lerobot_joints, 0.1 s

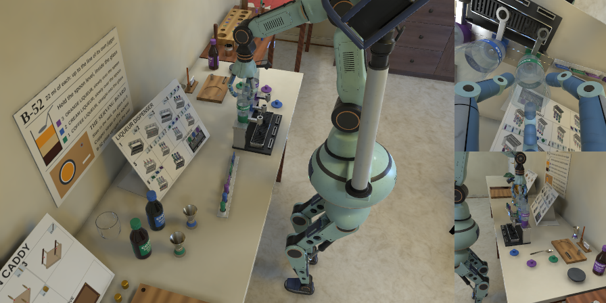R joints 7 1 112 1 60 -91, 384 -47 256, 0 0 -100, 12 99 0, 49, tips 0 -33 147, 28 16 147, -28 16 147. Torso joints 288. Base. Camera 112 1165 1094, 20 -71 -68, -96 -27 0
{"j1.pos": 7.3, "j2.pos": 1.3, "j3.pos": 112.1, "j4.pos": 1.3, "j5.pos": 59.8, "j6.pos": -90.9, "grip.pos": 35, "thumb_x.pos": 0.0, "thumb_y.pos": -33.2, "thumb_z.pos": 146.8, "index_x.pos": 28.3, "index_y.pos": 16.0, "index_z.pos": 146.5, "middle_x.pos": -27.9, "middle_y.pos": 16.0, "middle_z.pos": 146.6, "t1.pos": 288.0, "forward.pos": 0.0, "left.pos": 0.0, "turn_left.pos": 0.0}

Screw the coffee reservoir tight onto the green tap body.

{"j1.pos": 7.3, "j2.pos": 1.3, "j3.pos": 112.1, "j4.pos": 1.3, "j5.pos": 59.8, "j6.pos": -90.4, "grip.pos": 24, "thumb_x.pos": 0.0, "thumb_y.pos": -22.5, "thumb_z.pos": 144.2, "index_x.pos": 17.7, "index_y.pos": 10.0, "index_z.pos": 143.1, "middle_x.pos": -17.3, "middle_y.pos": 10.2, "middle_z.pos": 143.2, "t1.pos": 288.0, "forward.pos": 0.0, "left.pos": -0.1, "turn_left.pos": 0.0}
